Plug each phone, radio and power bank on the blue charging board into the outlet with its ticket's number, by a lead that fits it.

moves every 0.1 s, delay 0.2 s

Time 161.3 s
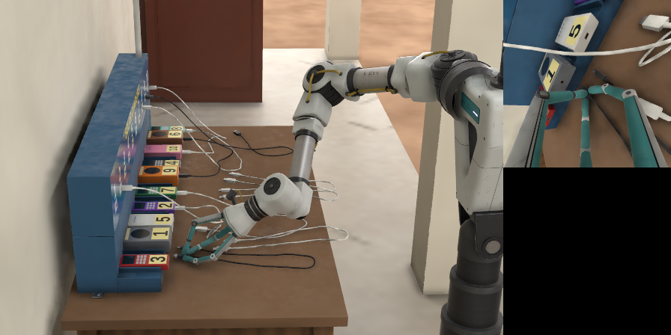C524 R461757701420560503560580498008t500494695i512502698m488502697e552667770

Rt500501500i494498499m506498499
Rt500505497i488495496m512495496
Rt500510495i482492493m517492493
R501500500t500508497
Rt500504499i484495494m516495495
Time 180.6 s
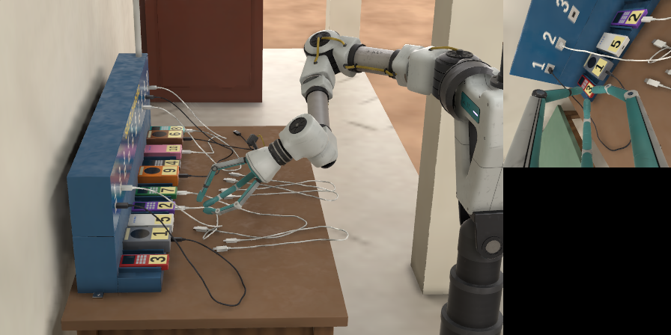C524 R475714687420560498560580502021t500483699i515508700m485508699e552647774

hold
B500499500
B500493500
B499482500
B498469500
B498458500
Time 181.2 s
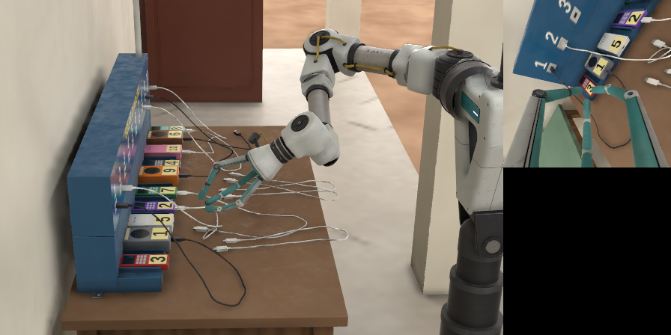C524 R476713687420560498560580502021t500483699i515508700m485508699e551646774

B497449500
B497443500
B497440500
B496439500
B496440500
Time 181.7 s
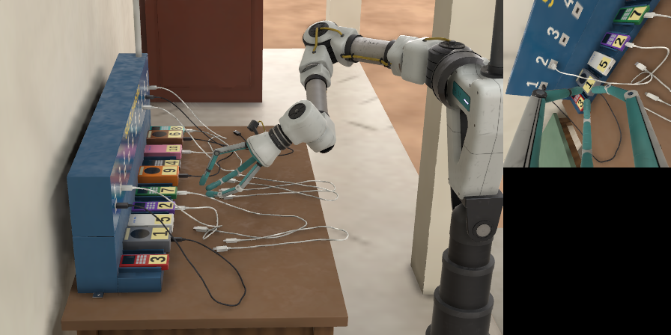C524 R475713710420560498560580502021t500483699i515508700m485508699e552647799

B497443500
B497449499
B497456499
B498466500
B499477500
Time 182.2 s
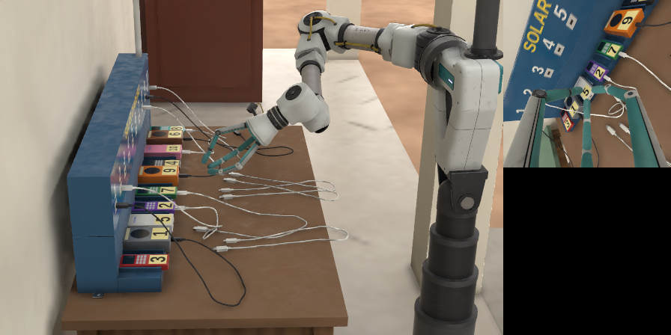C524 R475713743420560498560580501021t500483699i515508700m485508699e550646829

B500490500
hold
hold
hold
hold
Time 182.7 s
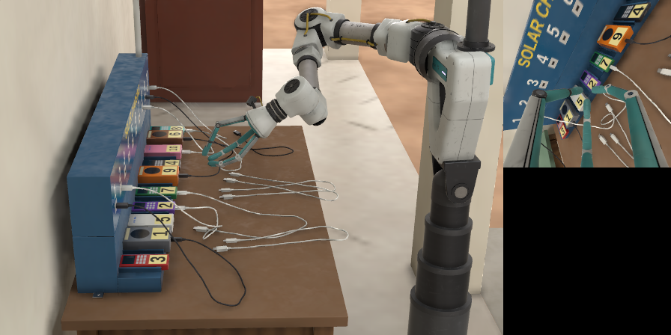C524 R474713753420560498560580502021t500483699i515508700m485508699e549646838

R501500504
hold
hold
hold
hold
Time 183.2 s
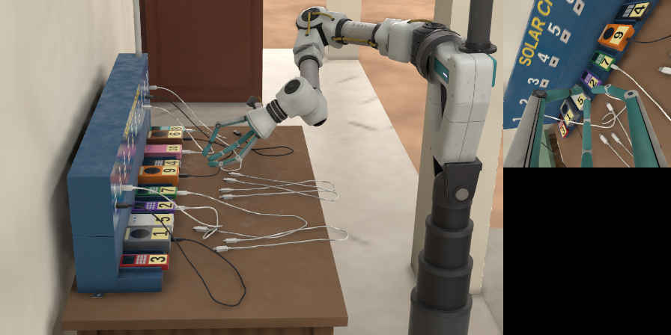C524 R474713752420560498560580502021t500483699i515508700m485508699e550646839

R498508495
R494519491500501500500
R489533486500505500500
R486540482500509500500t500496500i503502500m497502500
R485544482500511500500
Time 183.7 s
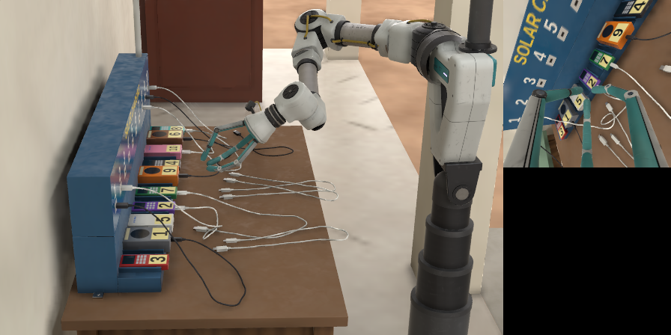C524 R473717751420560499560580501021t500483699i515508700m485508699e549648838

R486542485500511500500
R489536490500509500500e486521472
R492527494500506500500
R496516496500503500500
hold
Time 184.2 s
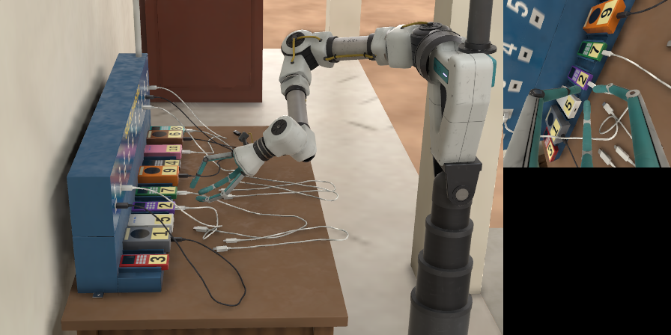C524 R467736746421560511560580492029t500479699i518510700m482510699e539660822

hold
hold
R503504495499501495500
R505509491498501490500
R507513487498501486500
R508515486498500485500
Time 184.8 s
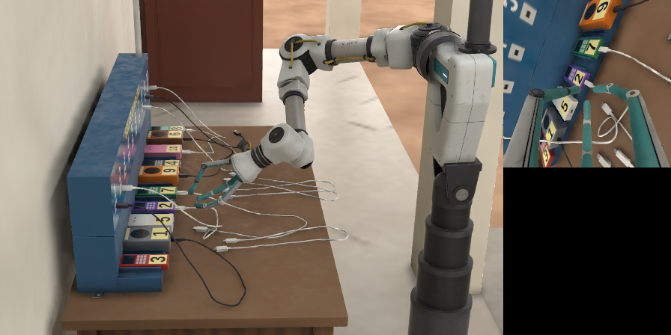C524 R466740745422561512561579491029t500479699i518510700m482510699e538662819

R508518486
R507520488499500495500
R506523492
R503522495
R502519498
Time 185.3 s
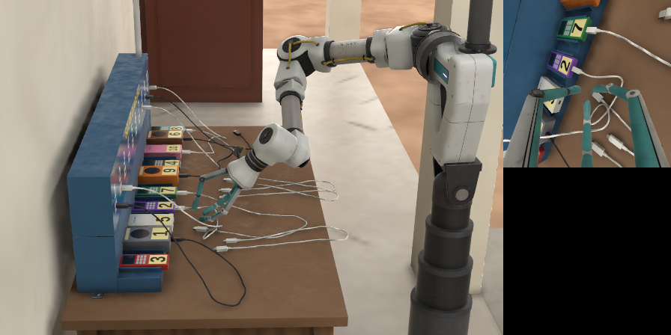C524 R469748740434574511573567488029t500479699i518510700m482510699e536663815

R501514499
R501508499
R501504500
R501502500
Rm500502501
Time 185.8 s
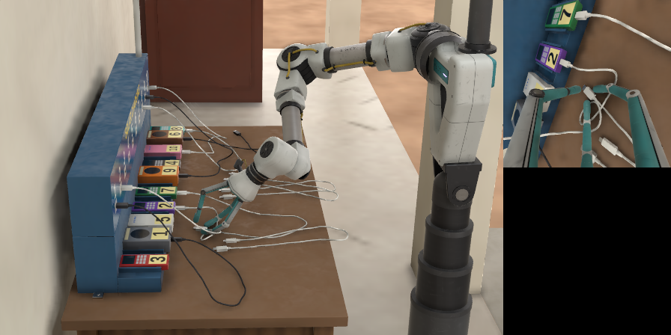C524 R470756739434574511573567488028t500479699i518510700m482509699e536667813

hold
Rm500503501
Ri499502500
R500501500501501500500m499504501
R500501499501505500500m499504502
R500501498501509500500m499505502
hold
Ri500502501
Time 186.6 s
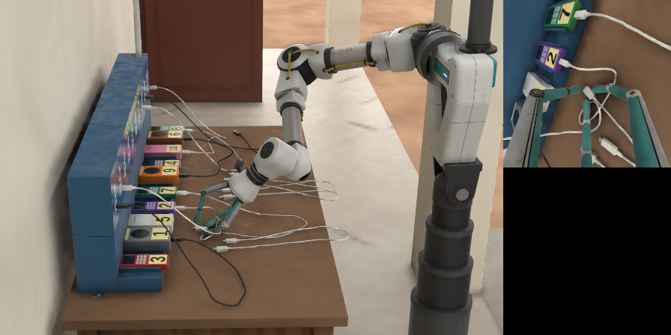C524 R470756739434574512573567487027t500479699i517510699m483509699e536668812

R499502501500502500500m497505502
Rt500502500i498500500m501501501
Rt500504501i497498500m502500501
Rm502499500
Rt500503499i495497499m505498499
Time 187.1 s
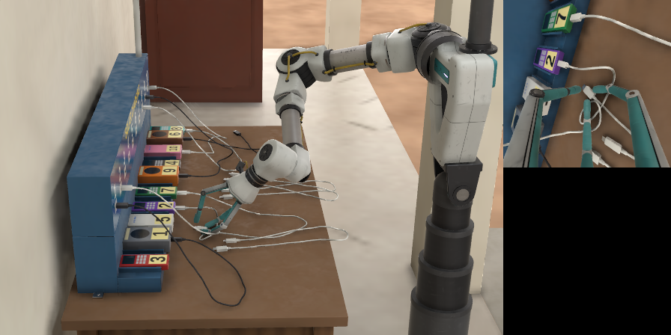C524 R470756738435574516572567482026t500480699i517510699m484509699e535669810

Rt500508497i488494496m511495497
R501502500t500512496i484491494m517493495
R501503500t500510497i483492494m517493494e499498498
Rt500507498i482493494m518494494e499498498
Rt500504499i481494494
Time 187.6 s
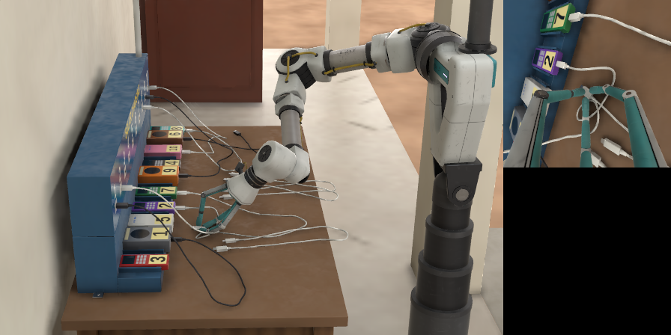C524 R470757739435574516572567481010t500491697i512504698m488502698e535669809

Rt500504499m518496494
Rt500504499
Rm519496494
Rt500505499i481494493
hold
Rm518495494
Rt500499500i486498496m513499496
Rt500491502i497504499m502505499
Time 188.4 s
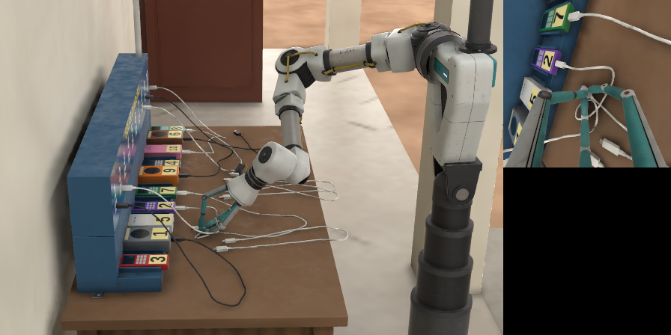C524 R470758739435574516572567482006t500496696i512501699m489500698e534668809

Rt500485503i505508501m494509501
Rt500487503i506509501m493510502
Ri506509501m494511502
Ri506509501m493511502
Ri506509502m493512503
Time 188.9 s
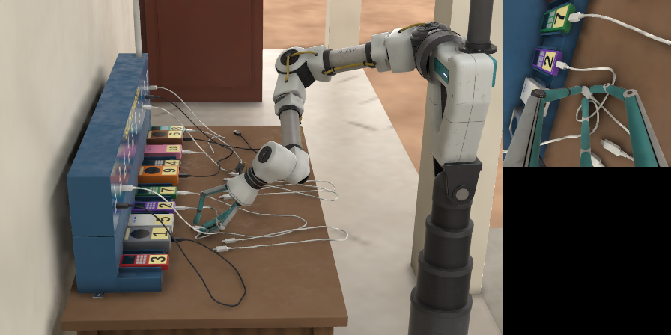C524 R469757739435574517572567482020t500480700i515505698m486504698e534668809

Ri505509503m493512503
Ri505509503m492512503
Ri506509503m492513503
Ri506509503m491513503
Ri506510502m491513503
Ri507510503
R503503499m490513504
R503498499501500500500i507510503m490514504
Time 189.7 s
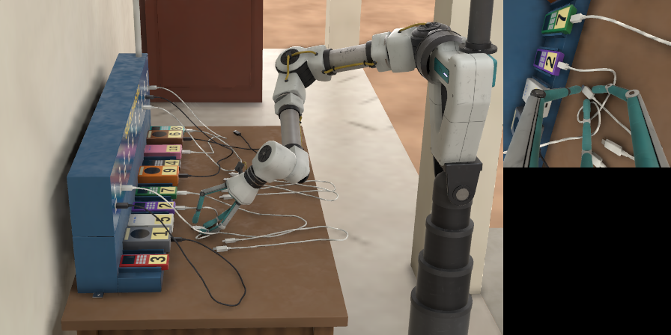C524 R469757739434574517571568481025t500480700i516509699m484508698e534668809

R503491500501500502500
R502482503502500505500m491513503
R499474507502500508500m493509502
R496467511503500510500i498496499m498501500
R495467514503500510500i495493498m506491498
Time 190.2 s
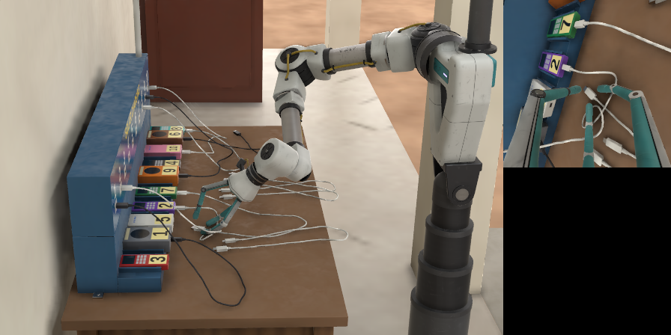C524 R469753740432571518569570482042t500480700i523518702m476521702e534667809

R495471513502500509500i495493498m507489497
R497478510502500507500m506492498
R499486506
R500493502501500502500
hold
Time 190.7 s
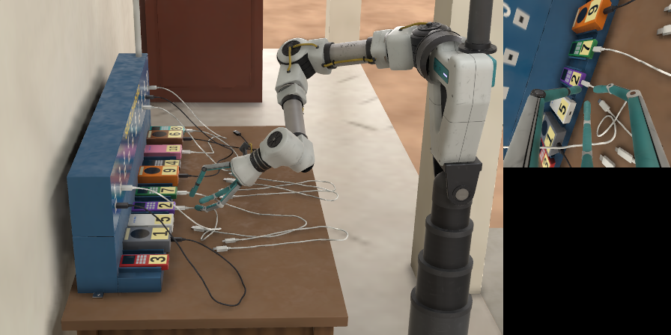C524 R466740745423561520559579485029t500480700i518511699m481511700e536663815

hold
hold
R502504495499501497500
R502510490498502493500
R503515486497503490500
R503517484497503489500
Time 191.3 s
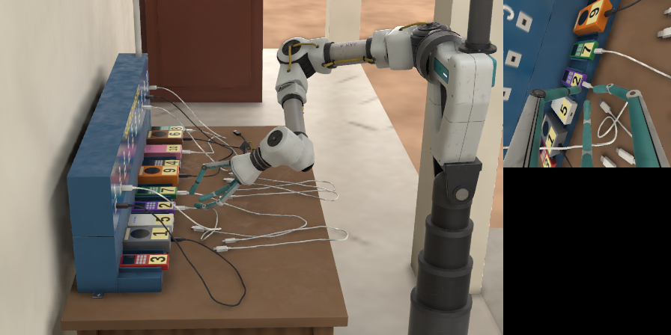C524 R466740745424562520560579484028t500480700i518511699m482510700e536663815

R505519486
R504521488e497508487
R504523493
R502522496500500500500
R502519499
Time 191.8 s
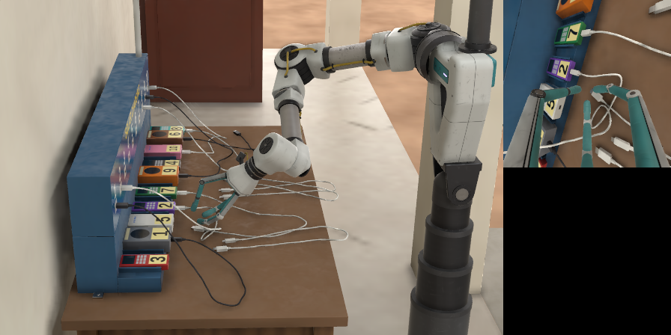C524 R468749740432571520568571480028t500480700i518511699m482510700e534666809

R501514499
R501508499500500500500
R501504499
hold
hold
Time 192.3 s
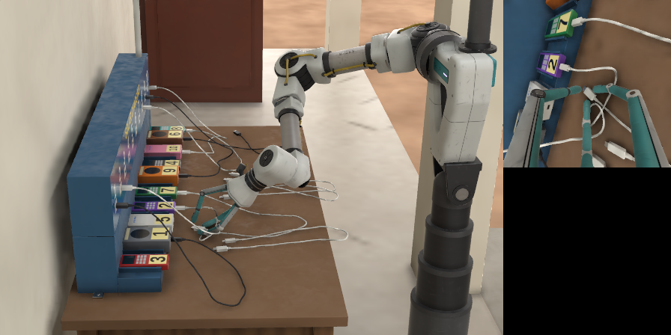C524 R468756739432571520568571480027t500480700i518509699m482509699e534670806

Rt500504500i498501501m502500501
Rt500504499i497500500m503500500
Rt500508497i491497497m509496497
Rt500512496i485493495m515493495
Rt500508498i490495497m510495497
R501501499t500507498i486494495m514495495
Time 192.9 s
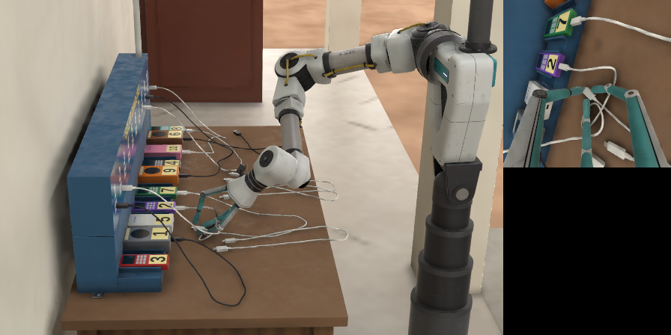C524 R468757739432571520568571480017t500485698i514507698m486507698e534670806

R501502499t500506499i484494495m516495495
R501502499t500505499
Rt500504499i484495495m517495495
Rt500505498i483495494m517495494
hold
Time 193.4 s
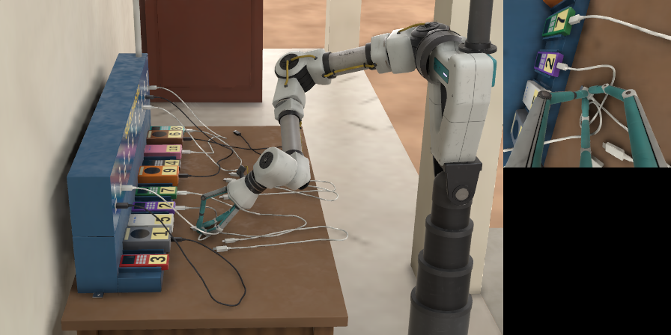C524 R468758739432571520568571480006t500496696i512502698m488502698e534671806

Rm517495494
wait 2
R500492501t500507498i480493493m520493493
R499482502501501501500
R498472505502506504500t500507498i479493493m521493492
R498467509504510508500t500507498i479492492
R498466514506514510500i478492492m522492492
R498467520507515511500t500507497
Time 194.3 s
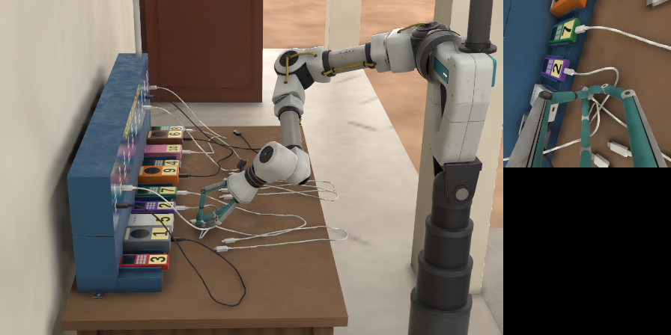C524 R468752741431569524565573478005t500498696i512502699m489502699e534669807

R498469523507516512500t500508497m522492491
R498471525507516512500e496497492
R498472526507516512500
R497472527507516511500m523492491
R497472527507516511500i477491491
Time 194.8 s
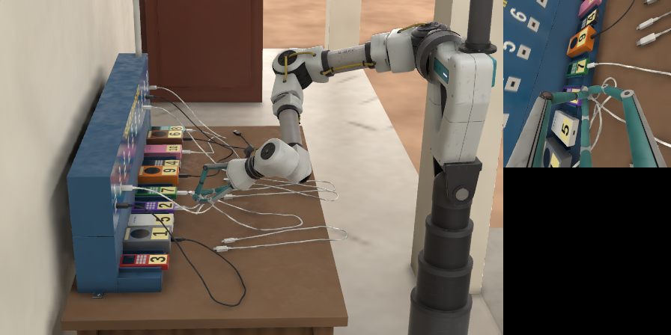C524 R466737752429553546546585473004t500499696i512502699m489502699e532668803

R496472527507515511500
R494476530505510508500
R491479535
R489481539
R488482539
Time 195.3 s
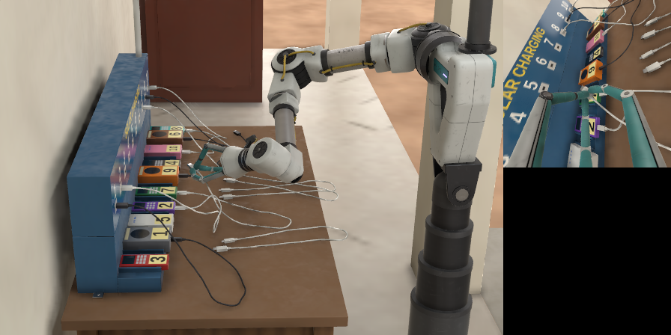C524 R464725766434538564528592473004t500499696i512502699m489502699e531666802

R487483538e509481530
R487482537
R488482538500498499500
R489482539499495497500
R489481540498490495500
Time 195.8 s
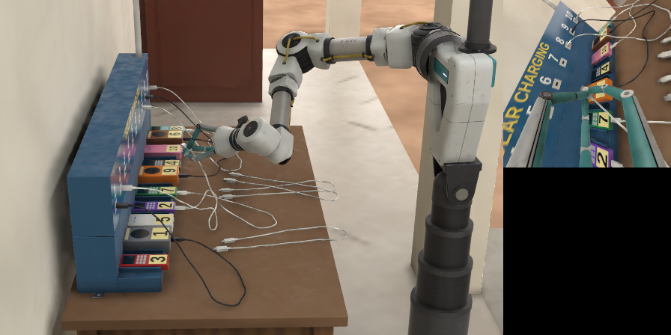C524 R458717784434538565527593474004t500499696i512502699m489502699e535659816

R489481541497485493500
R489480540497482492500
R490480540497481491500
R489480540497481491500e549479549
R489480540496481491500e550481544
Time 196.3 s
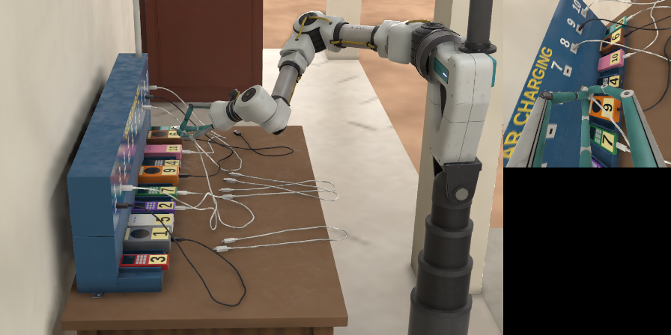C524 R453710801427546550540588477004t500499696i512502699m489502699e548649837

R488480540496481491500e549484538
R487482539496481492500e544488531
R480486535496481492500
R474493528496481492500
R468502515497482491500
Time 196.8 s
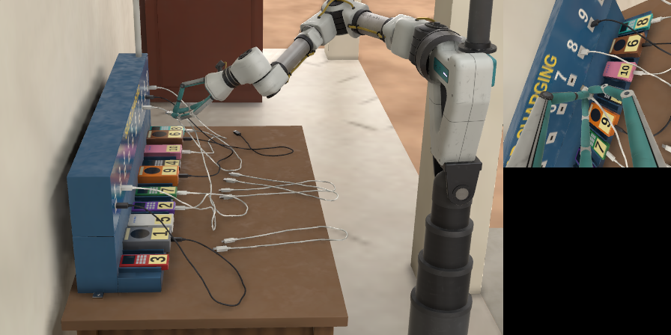C524 R446704818423559525558581486004t500499696i512502699m488502699e569641855

R467510503497482492500
R471512494497485493500
R478510493498488495500
R487504494499493497500
R495501497
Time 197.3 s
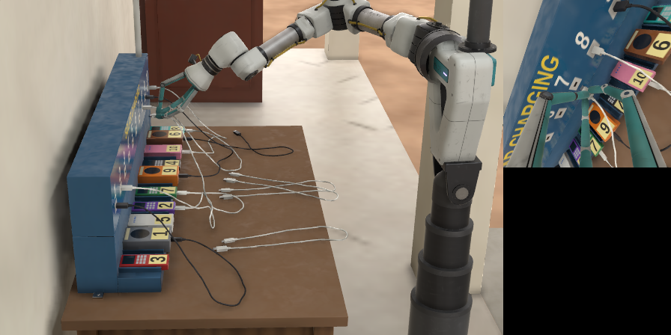C524 R433708821428569502569572499004t500499696i512502699m488502699e569637855

hold
R502499499500500500500
hold
hold
hold
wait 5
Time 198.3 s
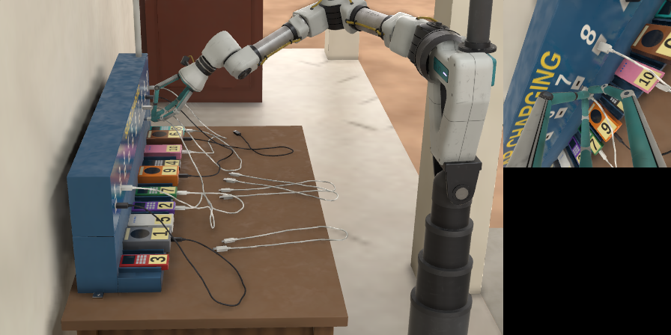C524 R431709820429571499571571502004t500499696i512502699m488502699e566636853

hold
hold
R501498499
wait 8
R504503493500501501500
R506509486500502502500
R509517477500503504500
R511522470500505505500
R514528464500506506500
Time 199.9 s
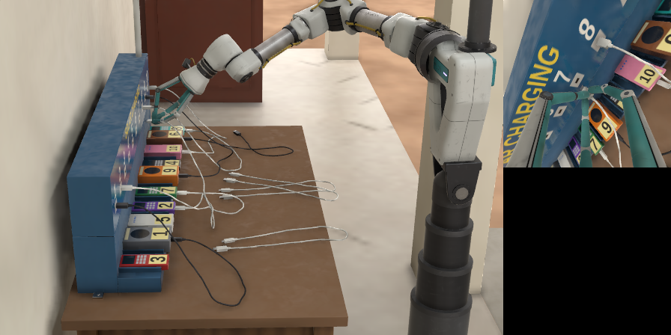C524 R432711818428570500570572501004t500499695i512502699m488502699e566637853

R515532459500507507500
R515535460500507507500
R513537464500506507500
R509536475500504505500e487524487
R506533485500502503500
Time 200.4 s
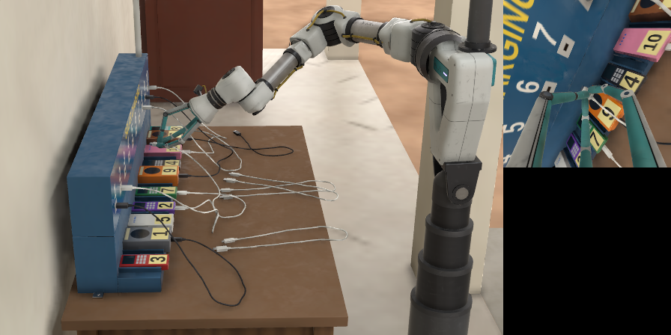C524 R436724803423563507563578494004t500499695i512502699m488502699e562648850

R503526494
R502519498t500505498i483494493m518494493
R502510499t500502499i494498498m506498498
Rt500499500i501500500m499500500
R501499499t500499500i501500500m499501500
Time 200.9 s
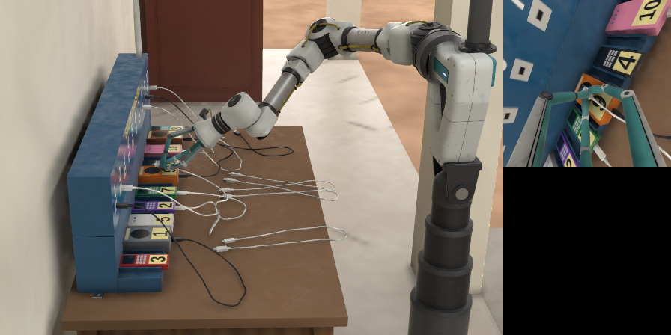C524 R438737798421560509560580493004t500499695i512502699m488502699e558656846

Rt500498500i501501500m499501500
Rt500498500i501501500m499501500
Rt500492501i504504500m496503500
Rt500488503i505506500m495505500
Rt500488503i503505500m497505500
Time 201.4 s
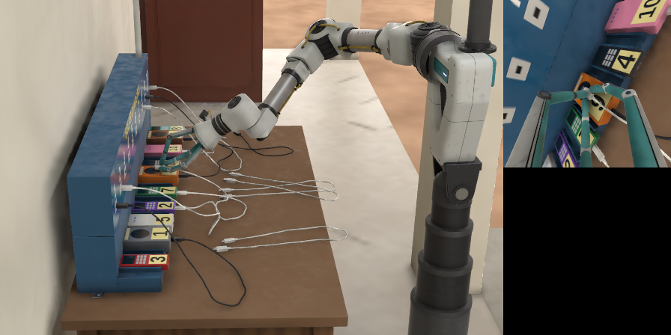C524 R438738797421560509560580493010t500495696i515504699m486504700e558657846

Rt500492502i500503500
R501497499t500496501m500502500
R503491499
R506484498t500499500
R517480496t500499500
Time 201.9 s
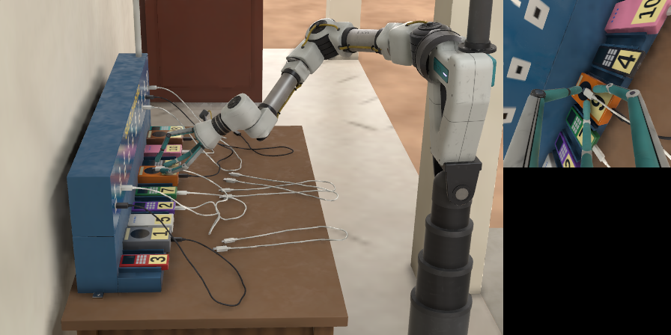C524 R438737797421560509560580493027t500481699i518510699m482510700e558657846

R527482493
R531487493
R528492493
R518495495
hold
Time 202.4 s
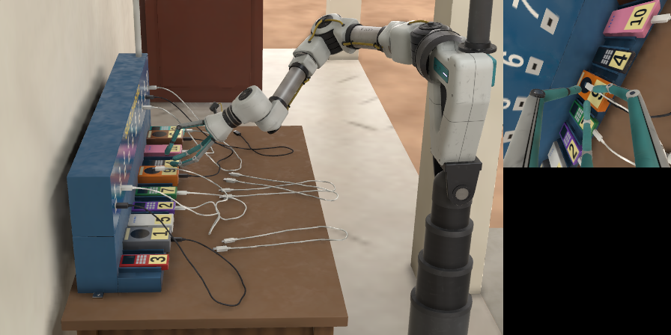C524 R447731796421560509560580493028t500480699i518510699m482510700e562654849

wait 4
R501498500
hold
hold
hold
R493500501500497500500
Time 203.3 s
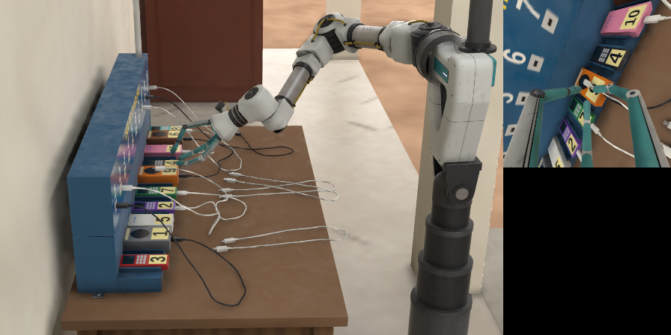C524 R450730795421560509560580493028t500480699i518510699m482510700e564654851

R486502504500493500500
R477504506500489500500
R473506508500487500500
R475510506500490500500
R481513504500494501500e493504494
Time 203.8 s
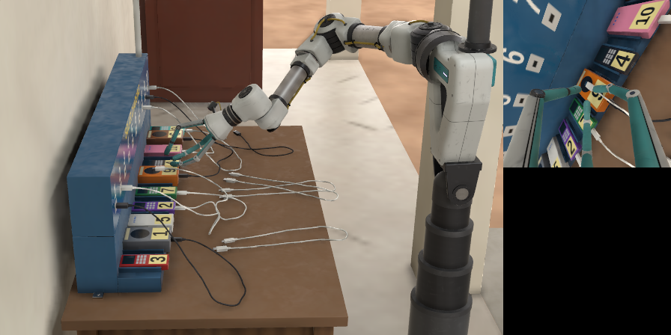C524 R444732796420561502561580498028t500480699i518510699m482510700e564654851

R490513501e493505494
R496510500e496505496
R500506500e500506499
R501504500
R501501499
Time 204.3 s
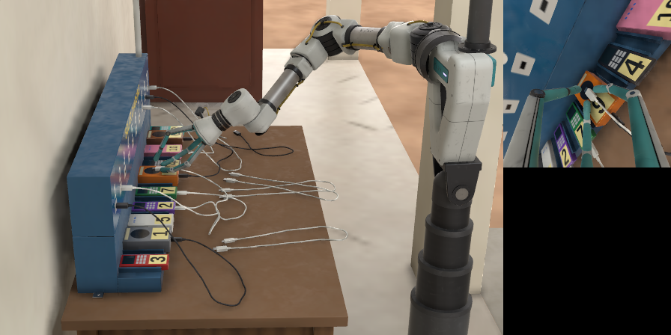C524 R437737798420560496560580503028t500480699i518510699m482510700e562655849

Rm501501500
Ri500502500m501502500
Ri500501500m501501500
Rt500504499i494498499m506498499
Rt500509497i488495496m512495496
Rt500514496i483492494m517492494
Ri486493495m514493495
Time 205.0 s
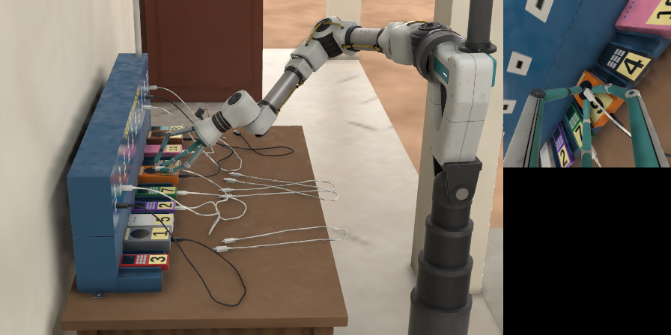C524 R437738798420560496560580503020t500482699i514507698m486507698e562656849

Rt500506498i486494495m514494495
R501499499t500499500i489498497m511498497
R501501499t500501500i486497496m514497496
R501502499
hold
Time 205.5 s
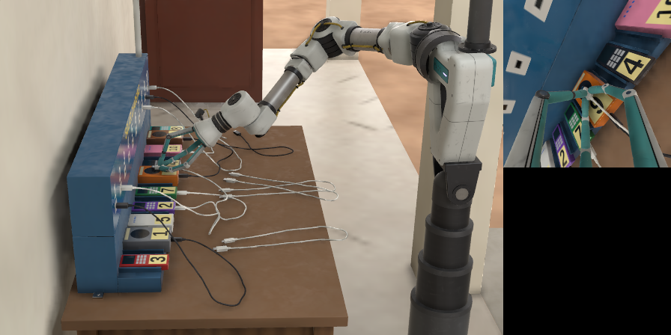C524 R437739798420560496560580503008t500493695i512502697m488502697e562656849

hold
hold
R505491500t500502499i484496494m516496494
R509483502t500503499i483495494m517495494
R511473508
R510467515t500503499
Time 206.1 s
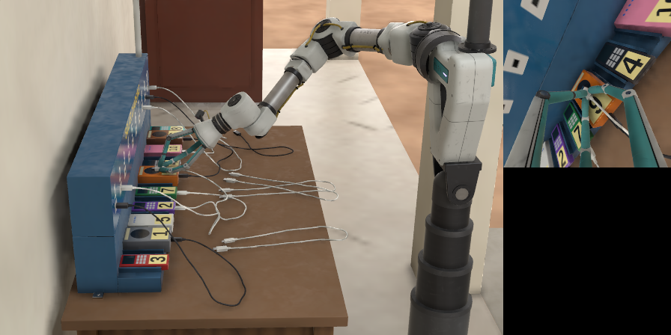C524 R437739798420560496560580503007t500494695i512502697m488502697e562656849

R504461524
R499459531500501499500i482495494
R493459537m518495494
R490461537
R486465533501501500500i483496493m518496493
